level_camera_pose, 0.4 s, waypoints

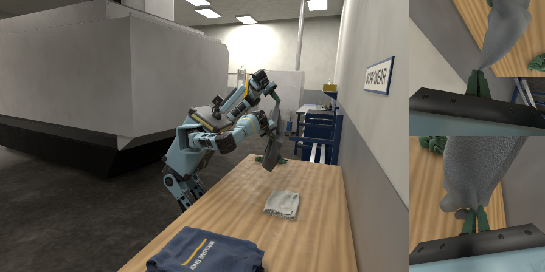R 446 342 1617, 60 70 39, 79 -57 -21, 7. L 491 113 1742, 60 76 -26, -20 46 87, 3. Base. Camera 1449, 0 20 98, 100 -2 0
R612585654560570539579443479007 L623528686560576474480546587003 B500500500

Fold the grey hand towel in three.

R612588657558566548581449472028 L622527686560576474480545587000 B501501500
